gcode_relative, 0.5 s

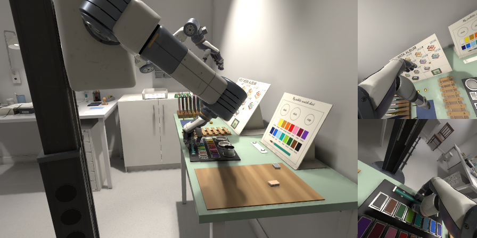R 372 66 22, 1 0 -100, -93 36 -1, 5, tips 15 32 124, 16 60 125, 7 45 63, -10 43 56, -22 41 51. L 569 258 348, 0 0 -100, -100 0 0, 96, tips 15 12 123, 21 -106 124, 4 -106 125, -13 -107 122, -28 -104 102. Base. Camera 36 -726 398, 32 91 -28, 94 -34 -3

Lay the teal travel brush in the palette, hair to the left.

T1 G91 G1 X0.5 Y0.7 Z21.0 A0.0 B0.0 C0.0 S7.6
T1 M100 (thumb) 0.6 0.7 -0.2
T1 M100 (index) 0.2 1.6 -0.6
T1 M100 (middle) 0.1 -1.0 4.0
T1 M100 (ring) 0.3 -1.5 3.9
T1 M100 (little) -0.8 0.8 1.4
